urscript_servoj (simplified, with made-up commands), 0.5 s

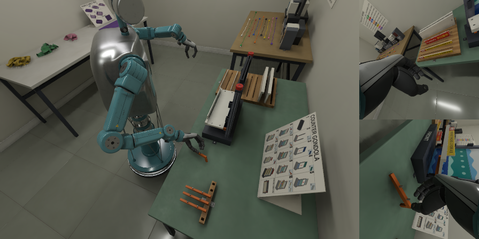R joints -43 39 6 123 -28 -32 12, 306 -441 789, 36 -65 -67, 88 48 0, 18, tips 15 31 124, 24 63 125, 6 63 125. L joints 57 58 -50 122 45 -82 54, 493 263 982, 0 0 -100, -100 0 0, 26, tips 15 -26 124, 23 -68 126, 6 -68 125. Torso joints 318. Base. Camera 103 -904 1600, 15 66 -74, 96 -27 -5
right: servoj([-0.7570, 0.6731, 0.1123, 2.1463, -0.4972, -0.5508, 0.2115])
right: rq_move(208)
right: set_thumb([0.015, 0.031, 0.124])
right: set_index([0.024, 0.063, 0.125])
right: set_middle([0.006, 0.063, 0.125])
left: servoj([0.9899, 1.0172, -0.8783, 2.1346, 0.7848, -1.4246, 0.9371])
left: rq_move(185)
left: set_thumb([0.015, -0.026, 0.124])
left: set_index([0.023, -0.068, 0.126])
left: set_middle([0.006, -0.068, 0.125])
set_torso([0.318])
set_base([0.000, 0.000, 0.0000])

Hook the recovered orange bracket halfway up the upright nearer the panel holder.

right: servoj([-0.6632, 0.6806, 0.0930, 1.9881, -0.4884, -0.4700, 0.2264])
right: set_middle([0.006, 0.063, 0.126])
left: servoj([0.9894, 1.0182, -0.8779, 2.1350, 0.7852, -1.4240, 0.9371])
left: rq_move(186)
left: set_thumb([0.015, -0.026, 0.125])
left: set_middle([0.006, -0.067, 0.125])
set_base([0.000, 0.000, 0.0001])
